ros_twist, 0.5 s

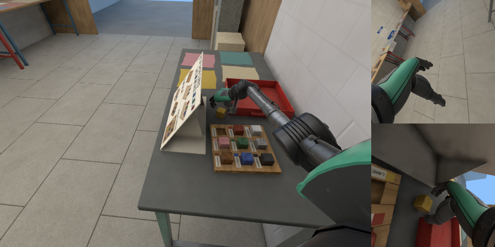R 632 -497 50, 23 -35 -91, 81 58 -2, 62, tips 15 9 124, 23 85 125, 6 86 125, -10 40 66, -21 39 59. L 431 444 352, 0 0 -100, -100 0 0, 96, tips 15 12 123, 21 -106 124, 4 -106 125, -13 -107 122, -28 -104 102. Base. Head -25 42. Camera 90 -35 593, 65 -31 -69, -42 -91 1

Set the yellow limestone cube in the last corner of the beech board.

right_twist: {linear: {x: -0.003, y: 0.005, z: -0.043}, angular: {x: 0.00, y: 0.00, z: 0.00}}
right_gripper: {position: 0.064}
right_thumb: {thumb_x: 0.000, thumb_y: 0.000, thumb_z: 0.000}
right_index: {index_x: 0.000, index_y: 0.000, index_z: 0.000}
right_middle: {middle_x: 0.000, middle_y: 0.000, middle_z: 0.000}
right_ring: {ring_x: 0.000, ring_y: 0.000, ring_z: 0.000}
right_little: {little_x: 0.000, little_y: 0.000, little_z: 0.000}
left_twist: {linear: {x: 0.000, y: 0.000, z: 0.000}, angular: {x: 0.00, y: 0.00, z: 0.00}}
left_gripper: {position: 0.096}
left_thumb: {thumb_x: 0.000, thumb_y: 0.000, thumb_z: 0.000}
left_index: {index_x: 0.000, index_y: 0.000, index_z: 0.000}
left_middle: {middle_x: 0.000, middle_y: 0.000, middle_z: 0.000}
left_ring: {ring_x: 0.000, ring_y: 0.000, ring_z: 0.000}
left_little: {little_x: 0.000, little_y: 0.000, little_z: 0.000}
cmd_vel: {linear: {x: 0.000, y: 0.000}, angular: {z: 0.000}}
head: {pan: 0.00, tilt: 0.00}
